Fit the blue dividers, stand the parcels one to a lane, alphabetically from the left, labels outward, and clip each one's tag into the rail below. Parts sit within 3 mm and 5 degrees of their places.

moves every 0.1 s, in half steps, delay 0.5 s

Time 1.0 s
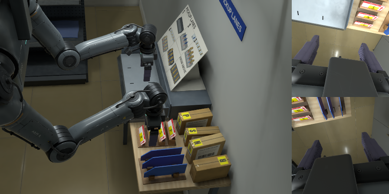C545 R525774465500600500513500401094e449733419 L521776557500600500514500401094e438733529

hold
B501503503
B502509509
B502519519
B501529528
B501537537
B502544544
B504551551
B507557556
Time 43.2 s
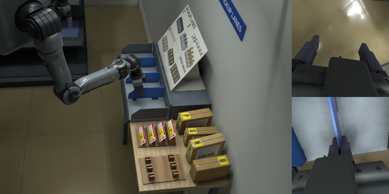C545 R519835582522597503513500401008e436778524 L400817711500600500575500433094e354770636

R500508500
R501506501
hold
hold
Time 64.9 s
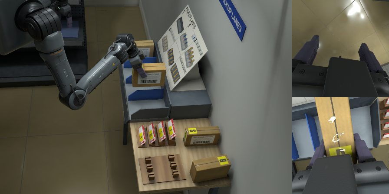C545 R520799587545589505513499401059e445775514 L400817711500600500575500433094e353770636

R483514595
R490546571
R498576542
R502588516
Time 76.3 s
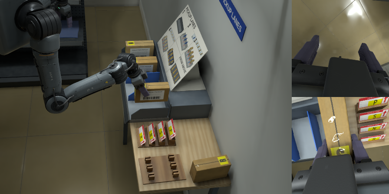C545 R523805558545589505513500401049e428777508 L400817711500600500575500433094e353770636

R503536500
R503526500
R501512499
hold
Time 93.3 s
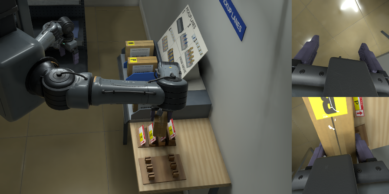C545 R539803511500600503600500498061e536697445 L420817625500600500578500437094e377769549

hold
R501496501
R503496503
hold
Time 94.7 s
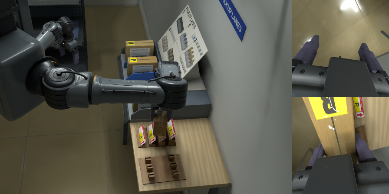C545 R539803512500600503600500498061e536697446 L420817627500600500578500437094e377769551

B544546500
B545547500
B544546500
B542544500
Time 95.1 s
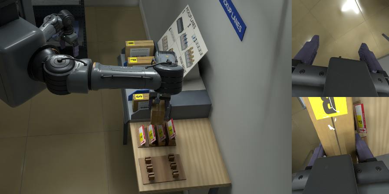C545 R537803530500600503600500498061e534696464 L417817644500600500578500437094e375769568

B539541500
B536537500
B531532500
B524526500
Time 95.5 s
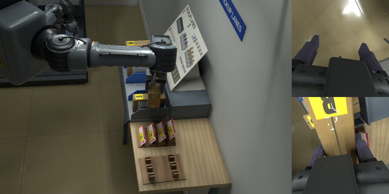C545 R533803558500600503600500498061e530696492 L414817673500600500578500437094e371769596

B517519500
B510511500
hold
hold
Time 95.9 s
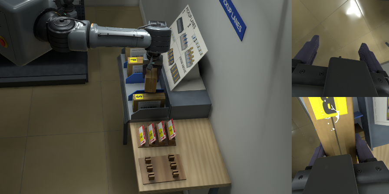C545 R530803584500600503600500498061e527696518 L410817698500600500578500437094e368769621

hold
hold
hold
hold
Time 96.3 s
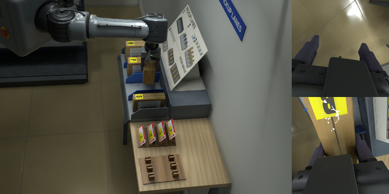C545 R528803596500600503600500498061e525696530 L408817711500600500578500437094e366769634

hold
R501496501500490500500
R500496503500478500500
R501498504503466500500
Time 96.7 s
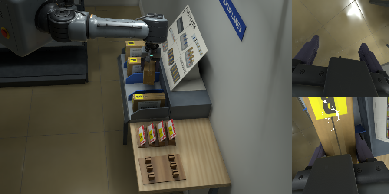C545 R528803595500600503600500498061e525696529 L409817710500600500578500437094e366769633

R503498506503458500500
R503496506501454499500
R502496507501450499500
R500498506500448500500e500486514
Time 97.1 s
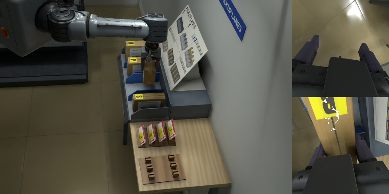C545 R528803596500600503600500503061e525696530 L409817710500600500578500437094e366769633

R501498504500448500500
R504496507500448500500
R503498506501448501500
R503500506501448501500
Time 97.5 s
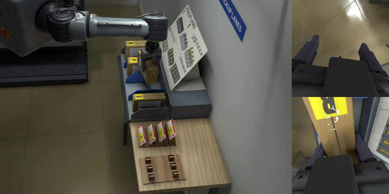C545 R528803597499600503593500536061e525695531 L409817710500600500578500437094e366769633

R501500504500448500500
R502500507501448499500
R503500506503448500500e500504508 Le501500499
R503502506501448501500
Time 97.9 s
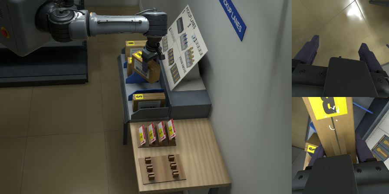C545 R529803598498600502571500570061e525693534 L409817710500600500578500437094e366769633

R503504506501448501500
R504508507500446500500e497510511
R506520506500450500500e497520517 Le500500500
R506552503500470503500
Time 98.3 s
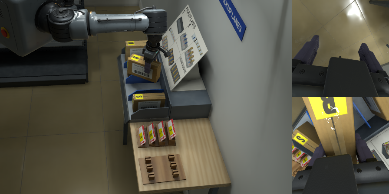C545 R529804599497600501537500593061e524692537 L409817710500600500578500437094e366769633

R510578501501490501500
R510582501500498500500
R510572501
R507552501
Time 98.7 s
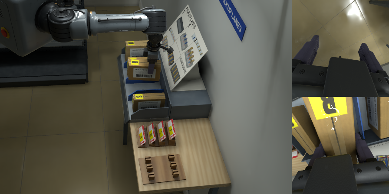C545 R530806600497600500496500600061e524694540 L409817710500600500578500437094e366769633

R503534500
R503514500
hold
hold
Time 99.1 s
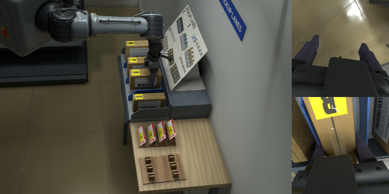C545 R532823601497600499487500599061e522703545 L409817710500600500578500437094e366769633

R500496500
hold
hold
R500496497
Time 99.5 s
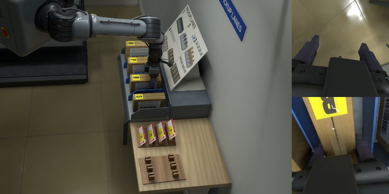C545 R532830601497600500487500599061e520709549 L409817710500600500578500437094e366769633

R500498497499498501500
hold
hold
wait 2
R501500501
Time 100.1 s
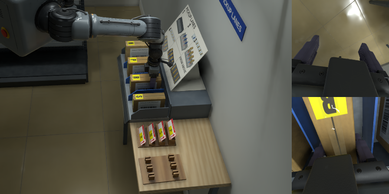C545 R532830601497600500487500599061e520709548 L409817710500600500578500437094e366769633

R501504504
R501506504
R501504504
R501500501
hold
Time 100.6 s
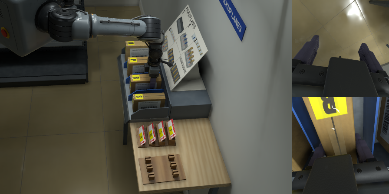C545 R532830600497600499486501599061e520709549 L409817710500600500578500437094e366769633

hold
R500496500
hold
hold
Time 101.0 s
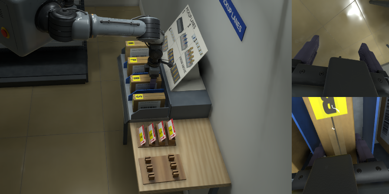C545 R533831601497600499486501599061e520710550 L409817710500600500578500437094e366769633

hold
R501500501500500500522
hold
hold
R500500500
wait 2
R499494499
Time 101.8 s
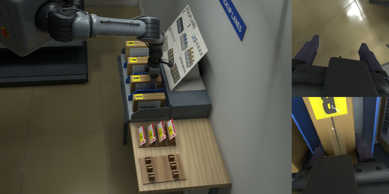C545 R533831601497600499486501599061e520710550 L409817710500600500578500437094e366769633

R494476497
R491454497
R489432497
R484424487500508503460
